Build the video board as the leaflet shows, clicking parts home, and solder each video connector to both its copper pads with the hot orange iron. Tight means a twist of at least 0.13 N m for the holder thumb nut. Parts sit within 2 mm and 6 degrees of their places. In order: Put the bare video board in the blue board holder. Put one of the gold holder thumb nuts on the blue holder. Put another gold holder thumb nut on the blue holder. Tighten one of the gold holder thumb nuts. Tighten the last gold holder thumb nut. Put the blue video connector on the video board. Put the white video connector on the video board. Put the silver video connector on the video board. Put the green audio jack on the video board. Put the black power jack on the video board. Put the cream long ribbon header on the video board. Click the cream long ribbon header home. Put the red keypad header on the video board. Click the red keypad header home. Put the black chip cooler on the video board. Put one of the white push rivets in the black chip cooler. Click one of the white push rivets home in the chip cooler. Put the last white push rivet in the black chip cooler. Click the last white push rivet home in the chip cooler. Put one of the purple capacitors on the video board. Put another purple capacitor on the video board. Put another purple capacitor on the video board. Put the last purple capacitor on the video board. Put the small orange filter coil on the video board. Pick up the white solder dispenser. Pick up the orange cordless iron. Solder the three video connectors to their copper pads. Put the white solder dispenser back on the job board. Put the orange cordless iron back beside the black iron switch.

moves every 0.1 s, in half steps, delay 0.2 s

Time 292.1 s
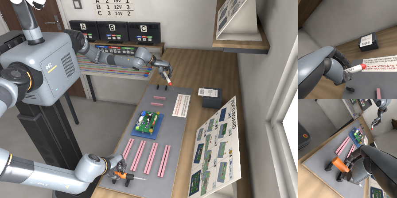C538 R457694376528596494523500597015t516531623i525563625m506562624r486543557e375593335 L517675533523597492408519466012t517468623i525440625m506440624r486457556e403648567

L478522536474442490500e473538454
L478522534474442492500
L481522530474442492500
L486524523474444490500
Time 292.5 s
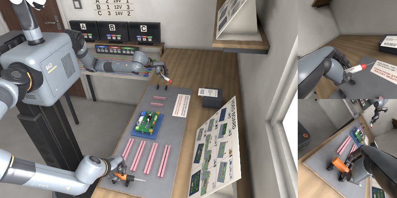C538 R457695376528596494523500597015t516531623i525563625m506562624r486543557e376594335 L514679540533593486429515431012t517468623i525440625m506440624r486457556e396658558

L487526519478454492500
L487532517485466495500
L490540514494482499500e489506486
L494548513498494500500e487500498
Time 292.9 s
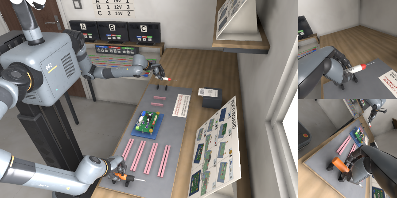C538 R457695376528596494523500597015t516531623i525563625m506562624r486543557e376594335 L511684547546587484465502407012t517468623i525440625m506440624r486457556e393665546

L497546507e490500500
L498538500
L500522500
L500506500
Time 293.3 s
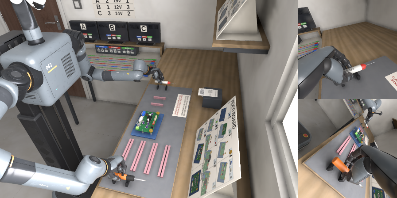C538 R457695376528596494523500597015t516531623i525563625m506562624r486543557e376594335 L510694549547587485470500405012t517468623i525440625m506440624r486457556e390666544

hold
hold
R498506502500506500500 L498508500500498500500
R498514502500508500500t504520493 L498516500
R498518502500506500500 L500518500500498498500
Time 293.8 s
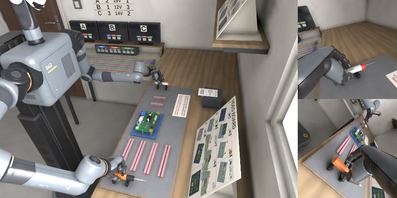C538 R457695376528596494523500597015t516531623i525563625m506562624r486543557e376594335 L510695549547587485469500405012t517468623i525440625m506440624r486457556e390666543

R498516502 L500516500
R500514502 L500516500
R500514500 L500514500
L500508500
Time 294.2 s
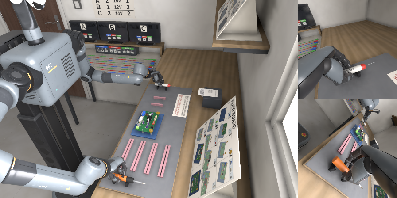C538 R457699376528596492527500596015t517531623i525563625m506562624r486543557e376596335 L509699549548586485471500404012t517468623i525440625m506440624r486457556e389666542

hold
hold
hold
R500500500t501510497i500494498m500496498 Lt500491498i500505499m500505498
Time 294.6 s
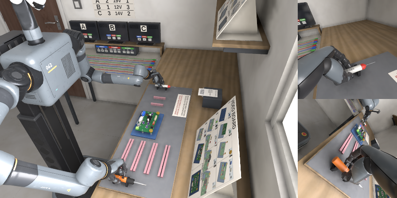C538 R457701376528596492527500596015t517531623i525563625m506562624r486543557e377597335 L510701549548586485471500404011t517467623i525440625m506440624r486457556e389666542

Rt499500500i500499500m500499500 Lt500501500i500501500m500501500
Rt500499500i500501500m500501500 Li500499500m500499500
Rt500499500i500502500m500502500 Lt500502500i500499500m500499500
Rt501499500i500502500m500503500 Lt500502500i500498500m500498500
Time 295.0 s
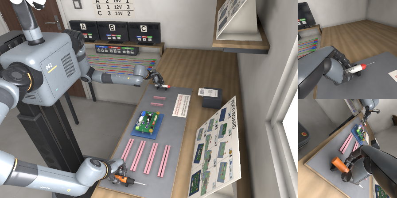C538 R457701376528596492527500596018t517529624i525564625m506562624r486543557e377597335 L509701549548586485471500404014t517469623i525439625m506439625r486457556e389666542

Rt500498500i500503500m500503500 Lt500503500i500498500m500498500
Rt500492500i501508500m500508500r500499504 Lt500508500i501491499m500491499r500502504
Rr500499505 Lm500493499r500503506
Rt500495500m500506500r500499505 Li501495500m500495500r500502508
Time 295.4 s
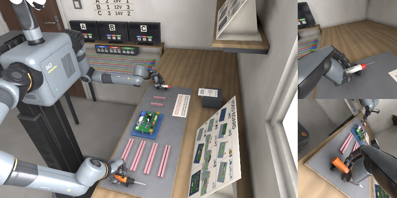C538 R457701376528596492527500596022t517527624i525566625m506565624r486543557e377597335 L509701549548586485471500404018t517471623i525436625m506436625r486457556e389666542

Rr500499505
Rm500501500r500499504 Lr500500504
Rr500499504
R500492502 L498492502r500500502
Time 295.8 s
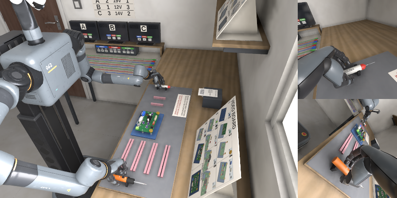C538 R457701376528596492527500596036t517521624i526573625m506573624r487541563e377597335 L510701549548586485471500404032t517477623i526429625m506429624r487460564e389666542

R500480502 L498480502
R500462500 L500462500
R500444498 L500444500e510496510
R500428500 L500428500e513494514
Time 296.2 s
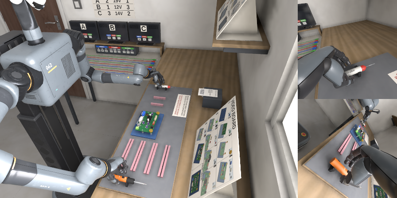C538 R457698377528596492527500596037t517520624i526573625m506573624r487540567e376596335 L509698549548587485471500404033t517478623i526429625m506429625r487460567e389666542

R500416500 L500414500e521496513
R500422500 L502422498e522496510
R500444500 L502444500
R500470500 L500468500
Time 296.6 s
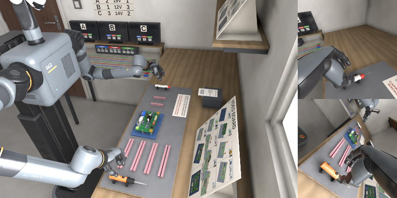C538 R457684376528596492527500596037t517520624i526573625m506573624r487540567e371587335 L509684549548586486471500404033t517478623i526429625m506429625r487460567e392665544

R502488500500500500500
hold
hold
L500498500
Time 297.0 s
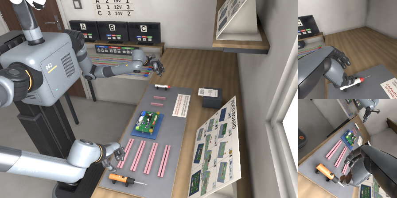C538 R457676376528596492527500596037t517520624i526573625m506573624r487540567e368583336 L509676549548586486471500404033t517478623i526429625m506429625r487460567e394665545

hold
hold
hold
hold
hold
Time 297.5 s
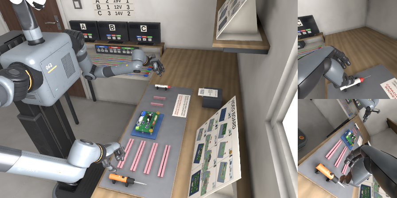C538 R457676376528596492527500596037t517520624i526573625m506573624r487540567e368583336 L509676549548586486471500404033t517478623i526429625m506429625r487460567e394665545

hold
hold
hold
hold
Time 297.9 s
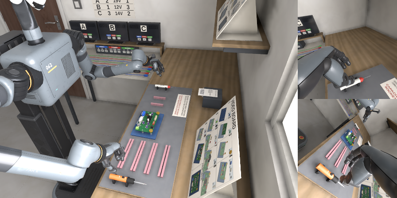C538 R457676376528596492527500596037t517520624i526573625m506573624r487540567e368583336 L509676549548586486471500404033t517478623i526429625m506429625r487460567e394665545

hold
hold
hold
hold
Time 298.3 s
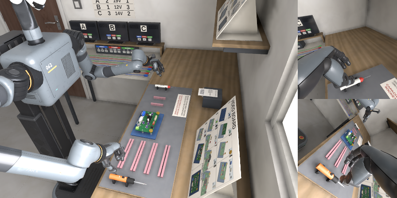C538 R457676376528596492527500596037t517520624i526573625m506573624r487540567e368583336 L509676549548586486471500404033t517478623i526429625m506429625r487460567e394665545

done
